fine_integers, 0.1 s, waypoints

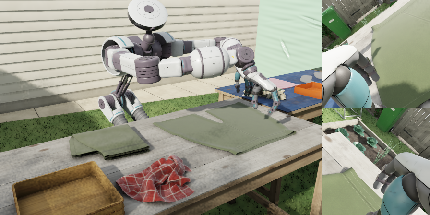R 954 -35 931, -1 -1 -100, 100 -1 -1, 54, tips 21 21 153, 30 95 154, 6 96 154. L 691 266 893, 0 0 -100, -94 35 0, 55, tips 21 -20 153, 30 -96 154, 6 -96 155. Base. Camera 1473 -1286 1383, -65 69 -33, 73 68 -2
95447,-3516,93144,-22338,-22066,184,5391,2146,2108,15328,2970,9513,15433,557,9565,15431,69063,26554,89336,17942,-25787,-39,5495,2121,-2034,15292,2969,-9583,15441,604,-9555,15492,0,0,0

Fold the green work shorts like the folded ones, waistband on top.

100968,1997,90920,-22121,-22274,-32,5588,2156,1982,15337,2967,9595,15425,544,9617,15443,69067,26575,89410,18136,-25634,-34,5495,2111,-2022,15290,2965,-9591,15437,603,-9469,15431,0,-1,0
